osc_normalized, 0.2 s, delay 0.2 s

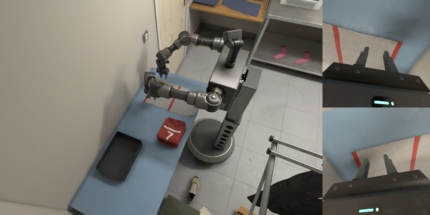R 601 -108 90, -6 0 -100, -100 -2 6, 42. L 596 148 92, -5 -1 -100, 100 1 -5, 42. Base. Camera 17 987 1573, 27 -45 -85, -91 -42 -6

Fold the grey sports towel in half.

[0.001, -0.001, -0.002, 0.000, 0.000, 0.000, 0.24, 0.000, 0.000, 0.000, 0.000, 0.000, 0.000, 0.23, 0.180, 0.000, 0.004]
